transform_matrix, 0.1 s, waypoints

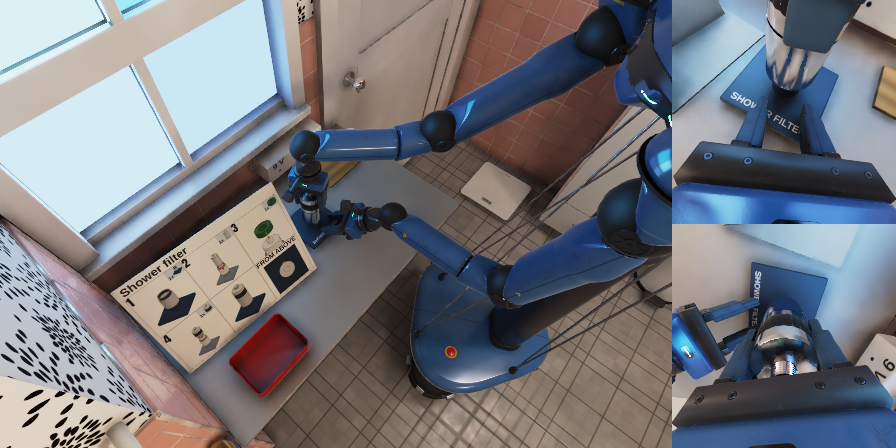R 648 15 123, 0 0 -100, 99 -11 0, 60. L 594 21 32, 79 -9 -60, -12 -99 0, 40. Base. Camera 436 603 1034, 12 -50 -86, -97 -23 0
right matrix: 0.109 0.994 0.004 0.648 0.994 -0.109 0.000 0.015 0.001 0.004 -1.000 0.123; gripper: 0.060
left matrix: 0.601 -0.117 0.791 0.594 -0.070 -0.993 -0.093 0.021 0.796 0.000 -0.605 0.032; gripper: 0.040
base: 0.000 0.000 0.000

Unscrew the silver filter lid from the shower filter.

right matrix: -0.545 0.838 0.003 0.650 0.838 0.545 0.003 0.015 0.001 0.004 -1.000 0.123; gripper: 0.048
left matrix: 0.615 -0.112 0.781 0.593 -0.073 -0.994 -0.086 0.021 0.785 -0.004 -0.619 0.026
